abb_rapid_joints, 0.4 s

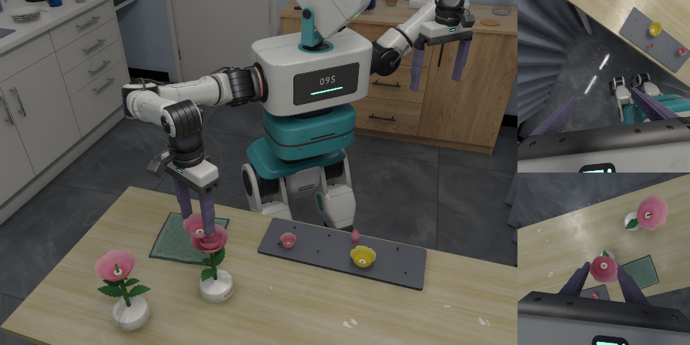R joints 125 66 -108 80 -78 106 -102, 455 -468 294, -1 0 -100, -90 -43 0, 66. L joints 0 127 42 118 -37 101 -132, 271 272 398, 0 0 -100, 0 -100 0, 128. Torso joints 312. Base. Camera 1239 -588 994, -76 26 -59, 35 94 -4
T_ROB_R: MoveAbsJ [125.1,65.7,-108.3,79.6,-78.3,106.5,-102.0], vmax, fine, tool0;
T_ROB_R: g_MoveTo 65.8;
T_ROB_L: MoveAbsJ [-0.2,127.2,41.9,117.7,-37.3,100.7,-132.1], vmax, fine, tool0;
T_ROB_L: g_MoveTo 128.0;
Set_torso [312.2];
Set_base [0.0,0.0,0.0];

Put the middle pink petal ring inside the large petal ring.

T_ROB_R: MoveAbsJ [127.8,70.2,-112.0,67.9,-84.0,107.5,-122.0], vmax, fine, tool0;
T_ROB_R: g_MoveTo 59.8;
T_ROB_L: MoveAbsJ [-0.2,127.2,41.9,117.7,-37.3,100.8,-132.1], vmax, fine, tool0;
Set_base [-0.1,0.0,0.0];
